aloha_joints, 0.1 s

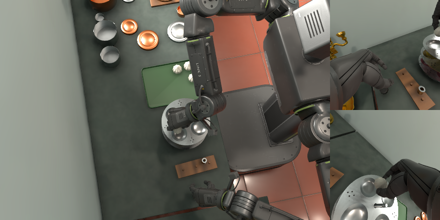R joints 119 2 -114 106 75 -70 109, 463 86 171, 0 0 -100, 100 -1 0, 15, tips 13 20 105, 13 58 106, 5 37 57, -8 35 51, -18 34 46. L joints 99 94 -109 129 78 -38 48, 427 280 131, 0 -47 -88, -100 0 0, 17, tips 13 -19 105, 13 -60 105, 5 -37 62, -8 -34 55, -18 -33 50. Torso joints 671. Base. Camera 561 362 1402, -5 -27 -96, -98 20 0
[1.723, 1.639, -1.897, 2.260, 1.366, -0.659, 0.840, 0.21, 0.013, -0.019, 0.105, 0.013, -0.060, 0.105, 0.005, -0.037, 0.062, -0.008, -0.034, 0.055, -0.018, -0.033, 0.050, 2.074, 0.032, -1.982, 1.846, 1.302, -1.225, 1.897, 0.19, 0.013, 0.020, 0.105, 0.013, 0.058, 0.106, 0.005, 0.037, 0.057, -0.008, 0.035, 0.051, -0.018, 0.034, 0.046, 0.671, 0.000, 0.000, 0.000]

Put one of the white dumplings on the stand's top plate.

[1.725, 1.638, -1.895, 2.262, 1.366, -0.661, 0.843, 0.21, 0.013, -0.018, 0.105, 0.012, -0.060, 0.105, 0.005, -0.037, 0.062, -0.009, -0.034, 0.055, -0.018, -0.033, 0.050, 2.067, -0.020, -2.005, 1.825, 1.294, -1.202, 1.937, 0.01, 0.013, 0.024, 0.104, 0.013, 0.054, 0.105, 0.005, 0.037, 0.057, -0.008, 0.035, 0.051, -0.017, 0.034, 0.046, 0.671, 0.000, 0.000, 0.000]
